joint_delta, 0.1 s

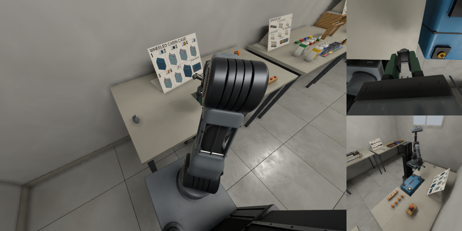R joints 39 10 113 1 57 -55, 366 -247 118, 1 0 -100, 27 -96 0, 27. Torso joints 389. Base. Head -27 52. Camera 6 132 609, 55 -28 -79, -46 -89 0

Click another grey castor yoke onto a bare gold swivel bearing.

R558547428498530493473 B500500500 E501500
